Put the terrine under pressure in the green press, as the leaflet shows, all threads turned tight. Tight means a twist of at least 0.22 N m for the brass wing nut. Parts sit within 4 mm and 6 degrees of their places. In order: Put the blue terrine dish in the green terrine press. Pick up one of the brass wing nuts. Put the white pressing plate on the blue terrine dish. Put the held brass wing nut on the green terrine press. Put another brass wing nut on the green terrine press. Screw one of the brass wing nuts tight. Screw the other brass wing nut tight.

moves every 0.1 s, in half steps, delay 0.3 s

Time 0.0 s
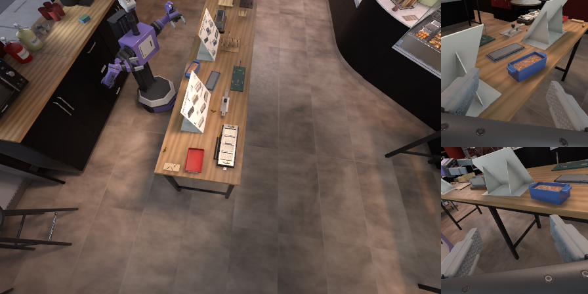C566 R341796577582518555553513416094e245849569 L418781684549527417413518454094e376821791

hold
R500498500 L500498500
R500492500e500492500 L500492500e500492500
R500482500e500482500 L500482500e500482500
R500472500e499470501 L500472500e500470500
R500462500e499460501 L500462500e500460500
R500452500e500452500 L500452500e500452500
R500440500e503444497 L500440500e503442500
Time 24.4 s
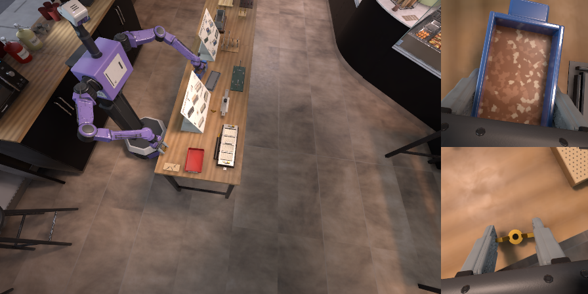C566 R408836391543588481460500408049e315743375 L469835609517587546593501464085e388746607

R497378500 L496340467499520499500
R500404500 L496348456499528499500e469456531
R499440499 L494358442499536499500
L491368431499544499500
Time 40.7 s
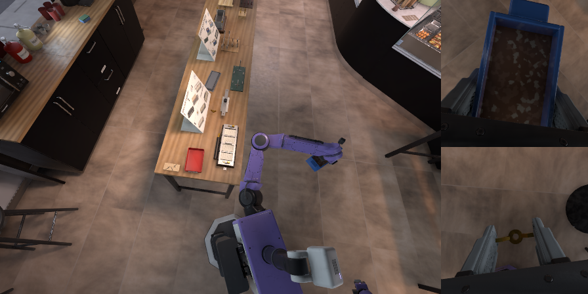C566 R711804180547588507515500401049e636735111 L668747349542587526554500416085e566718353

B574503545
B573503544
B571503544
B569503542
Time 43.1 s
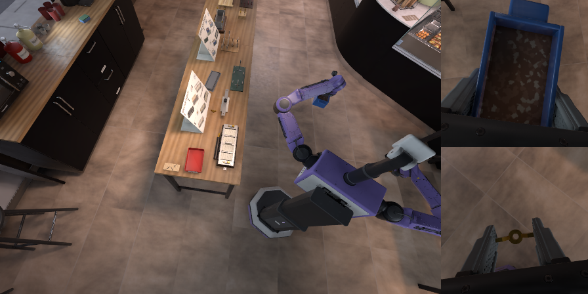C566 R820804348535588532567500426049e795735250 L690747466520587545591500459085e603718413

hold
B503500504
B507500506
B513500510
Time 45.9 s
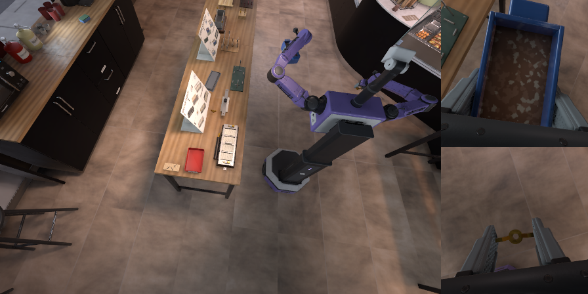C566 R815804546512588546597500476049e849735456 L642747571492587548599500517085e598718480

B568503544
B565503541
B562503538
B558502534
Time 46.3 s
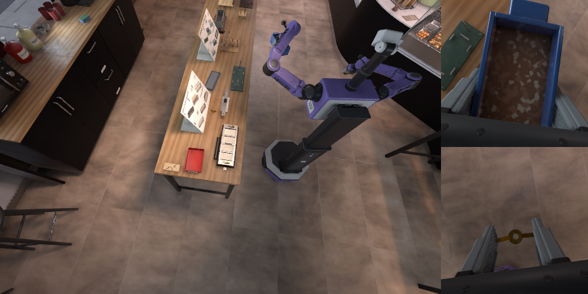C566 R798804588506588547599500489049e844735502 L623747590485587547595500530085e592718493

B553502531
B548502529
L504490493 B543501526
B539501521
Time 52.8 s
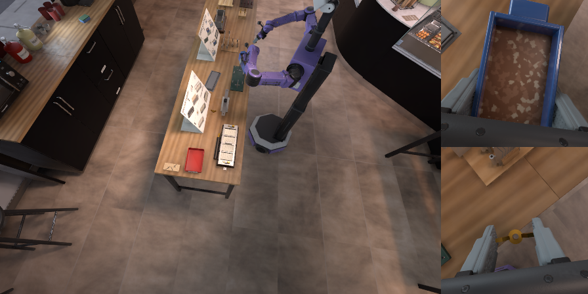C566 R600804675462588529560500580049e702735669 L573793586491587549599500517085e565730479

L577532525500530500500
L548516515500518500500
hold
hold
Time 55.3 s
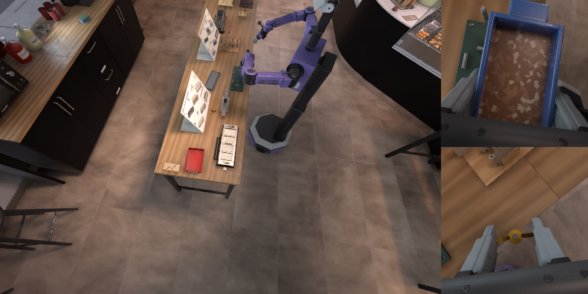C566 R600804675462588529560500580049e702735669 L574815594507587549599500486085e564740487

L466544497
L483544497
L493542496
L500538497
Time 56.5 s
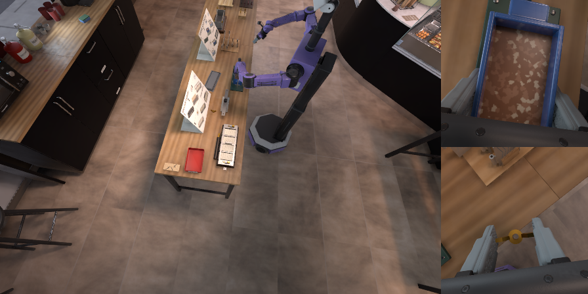C566 R600804675462588529560500580049e702735669 L560835594506587549599501486085e565751491

hold
hold
hold
hold
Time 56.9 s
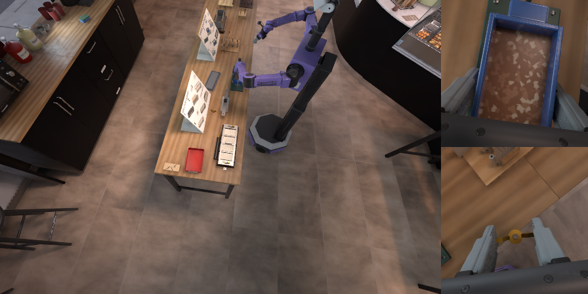C566 R600804675462588529560500580049e702735669 L560835594506587549599501486094e565751491

hold
hold
hold
L500478486
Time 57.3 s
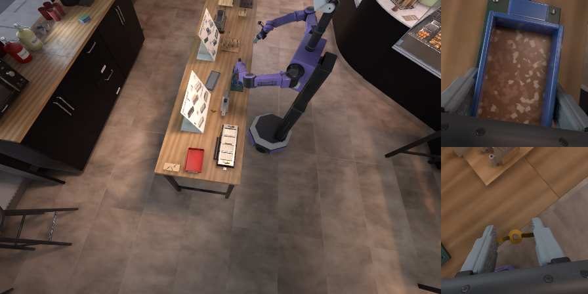C566 R600804675462588529560500580049e702735669 L560836594506587549599501486094e565752491

L498452472
L494416450
L491390436
L487376421500494500500
L478374409500486500500
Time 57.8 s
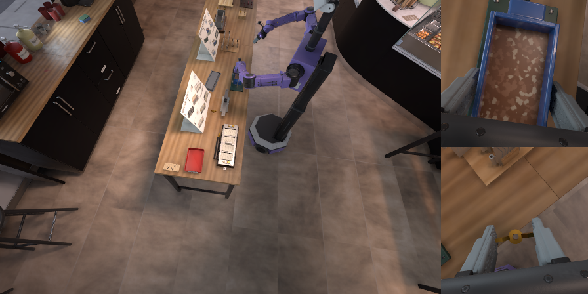C566 R600804675462588528560500580049e702735669 L560830590506587549599501486094e564748487

L466392394500470500500
L451414383499456499500
L441448379500442497500e545486386
L435474382500436497500
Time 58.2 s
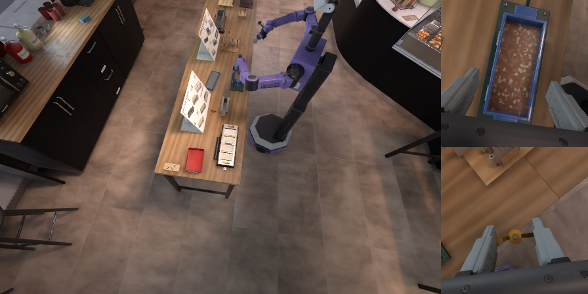C566 R600804675462588529560500580049e702735669 L557813579503587550600502490094e565740475

L432496385500430497500
L435506387499430499500
L438508387499428499500
L442508386500428500500
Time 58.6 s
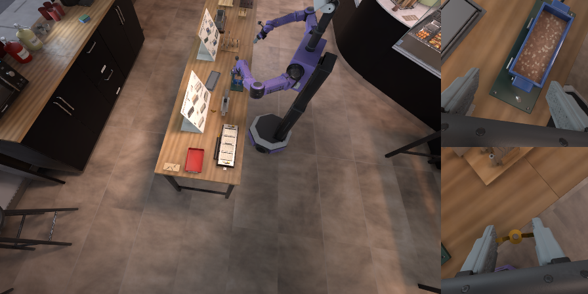C566 R600804674462588529560500580049e702735669 L548804560489587549598501520094e571736456

L446506385500428500500
L449506382500428500500
L455504379499428499500
L458502379499428499500
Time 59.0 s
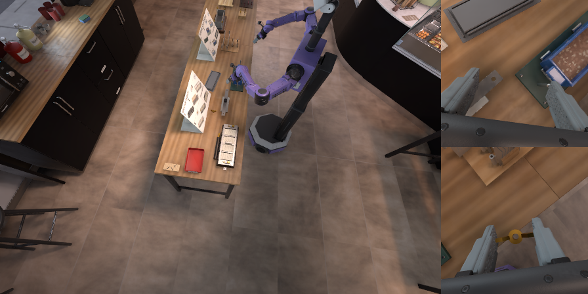C566 R600804675462588529560500580049e702735669 L538805542472587541583500556094e579737444

L462502384499432499500
L466502391500436500500
L473502409499448501500
L480500430499460501500
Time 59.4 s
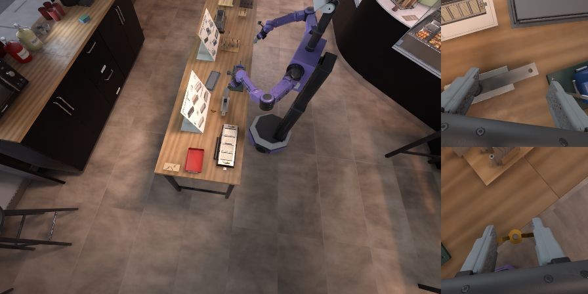C566 R600804675462588529560500580049e702735669 L531806524459587528555499584094e587739435

L488500459497476500500
L493500479
hold
L500500497500498500500
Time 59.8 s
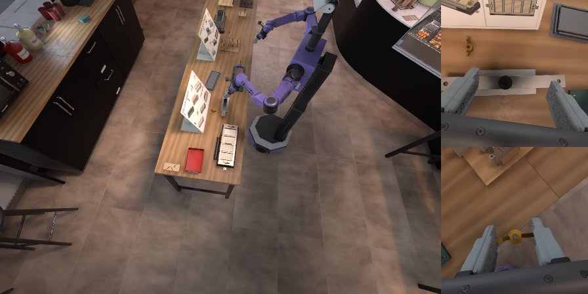C566 R600804674462588529560500580049e702735669 L526806509452587514528499596094e593741430

hold
hold
L500500500
L499512501500500500461
L497534500
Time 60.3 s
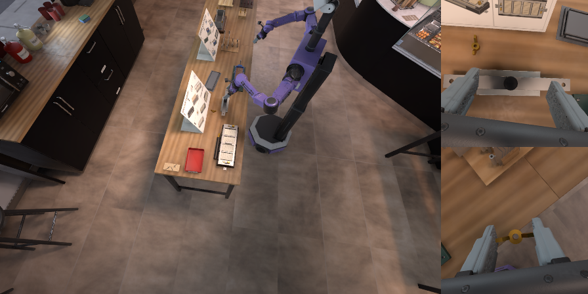C566 R600804674462588529560500580049e702735669 L526806508452587513526500597094e593741430

L496560501
L493580501
L496590501
L496590501
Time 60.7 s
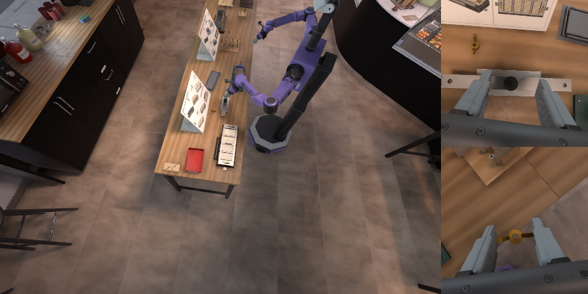C566 R600804675462588529560500580049e702735669 L526810508452587513526500597055e592741430

L500582500
L500570500500502500500
L501550499
hold
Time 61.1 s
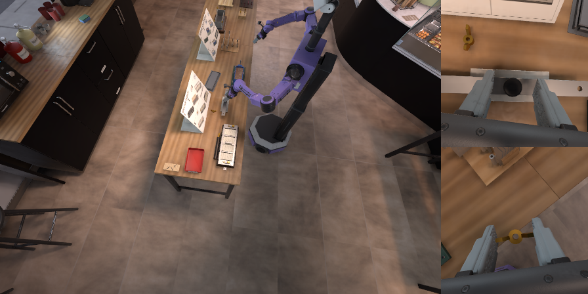C566 R600804675462588529560500580049e702735669 L525822508452587513526500597055e589741433

L501512499
hold
L500500500
hold
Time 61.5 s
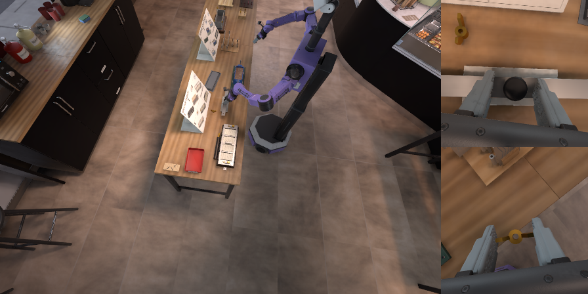C566 R600804675462588529560500580049e702735669 L525830508453587513527500596055e586742436

hold
hold
L499500501
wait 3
L499500499500500500460
L499500499500500500460
L500500500500500500460
L500500500500500500490
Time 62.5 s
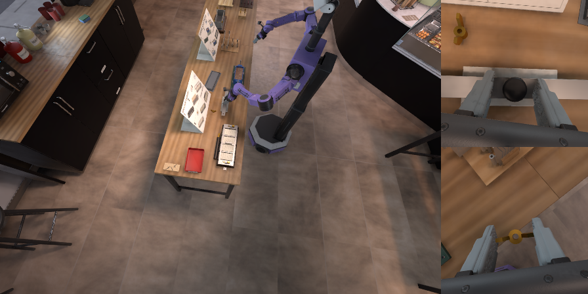C566 R600804675462588529560500580049e702735669 L525831508452587513527500596055e586742436

L500500500500500500490
L500500500500500500490
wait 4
L500472500
L500442500
L499400504
L503374509500500500500
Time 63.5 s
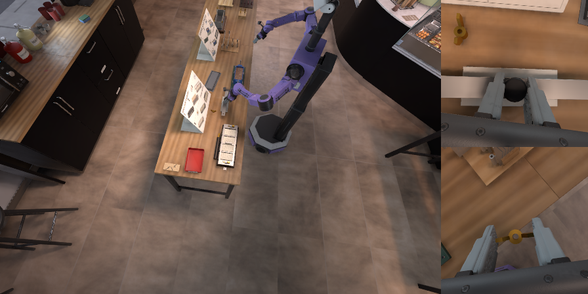C566 R600804675462588529560500580049e702735669 L525831508453587513527500596029e586742436

L508358520
L514356534
L522372563
L530394588e459476535
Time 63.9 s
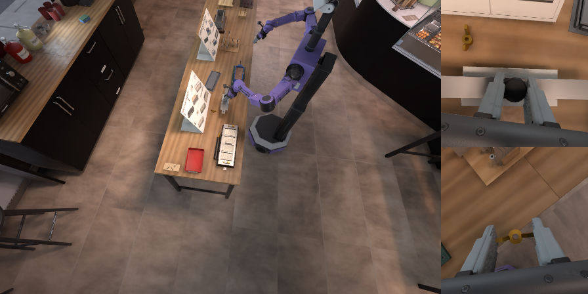C566 R600804674462588529560500580049e702735669 L524816509453587513527500596029e590740432

L538424611
L547452625
L552474634
L555486636
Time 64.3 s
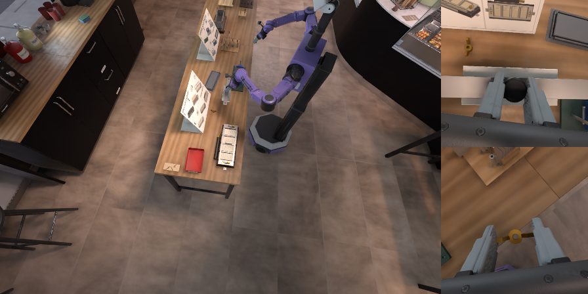C566 R600804674462588529560500580049e702735669 L527799516453587513526500596029e588738434

L559492635
L565494632
L568492630
L573490627
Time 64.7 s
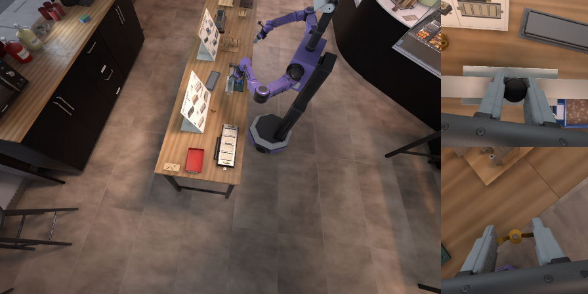C566 R600804675462588529560500580049e702735669 L536793539453587513526500596029e574732453

L576488624
L581492623
L582500621
L581516617e495512636
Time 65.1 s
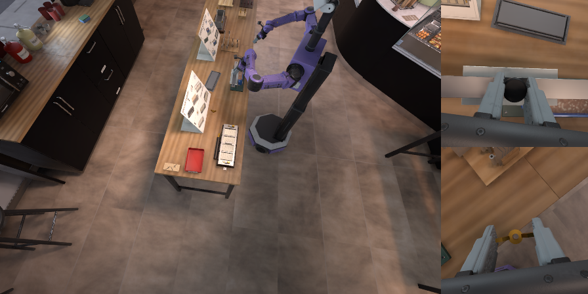C566 R600804675462588529560500580049e702735669 L545792557453587513526500596029e567729468

L571546601e501528622
L557570581
L539580551
L521572527
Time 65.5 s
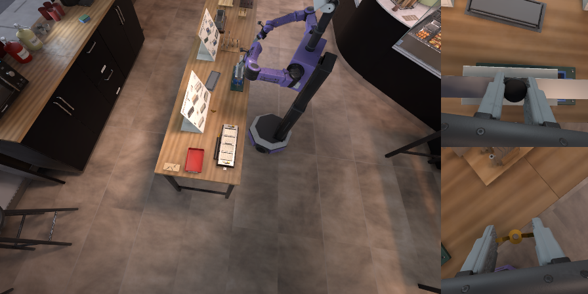C566 R600804675462588529560500580049e702735669 L558793577453587513526500596029e565727490

L508548509
L503524500
hold
hold
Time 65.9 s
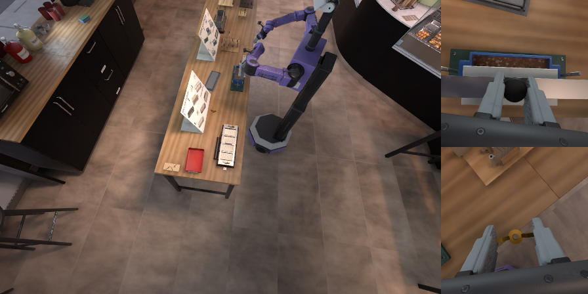C566 R600804675462588529560500580049e702735669 L565805588453587513527500596029e566735504

L501498499
hold
hold
hold
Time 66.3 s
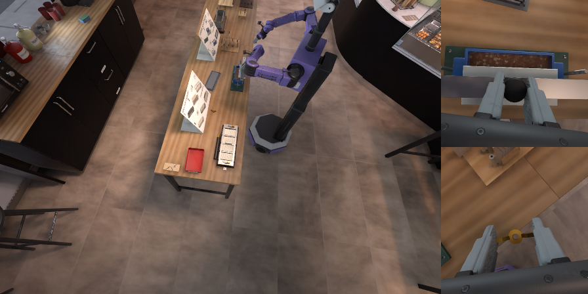C566 R600804675462588529560500580049e702735669 L565808588453587513527500596029e566736504

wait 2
L499498499
L496498499
L490498498
L487498498
L486496500
L487496501499500499500
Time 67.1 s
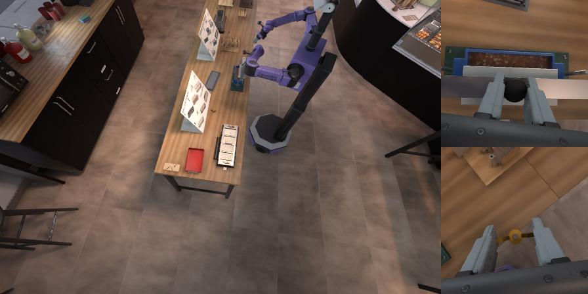C566 R600804675462588529560500580049e702735669 L565808588453587513527500596029e566736504

L486496503
L486498503
L487500501
L487502501
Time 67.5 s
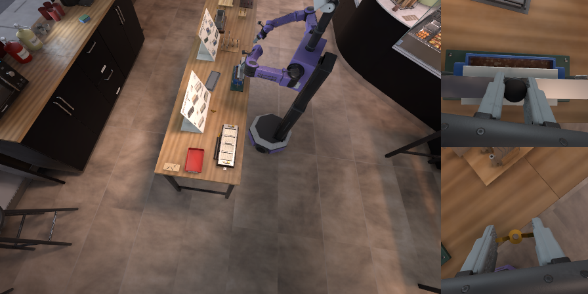C566 R600804675462588529560500580049e702735669 L562808588454588513527500596029e565736504

L486502500
L486502500
L487502501500500497500
L492504500
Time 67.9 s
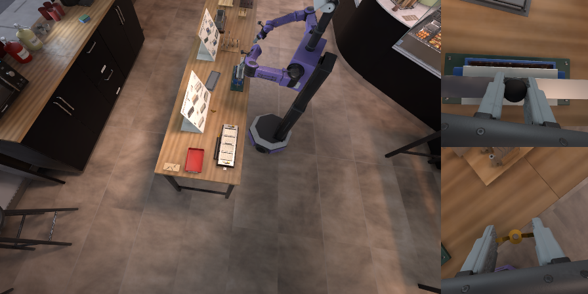C566 R600804675462588529560500580049e702735669 L560808589454588512527500596029e565737503

L496506501
L499510499
L501512499
L501512499
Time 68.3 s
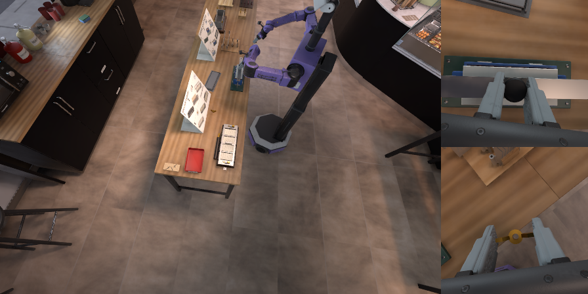C566 R600804675462588529560500580049e702735669 L558810589455588512527500596029e565738503

L501512499
L501512499
L501512499
L501512499
